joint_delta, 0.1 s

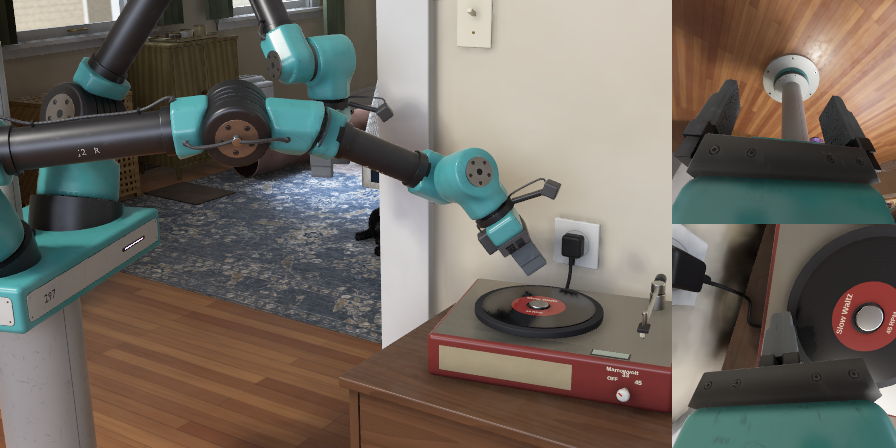R joints -21 86 39 -44 32 37, 916 98 121, 58 12 -81, 20 -98 0, 0. L joints -15 30 119 -31 41 40, 544 171 260, 0 0 -100, 0 -100 0, 94. Camera 1052 -1432 653, -29 91 -29, 96 29 -3

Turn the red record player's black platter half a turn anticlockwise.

R502519481501499497501
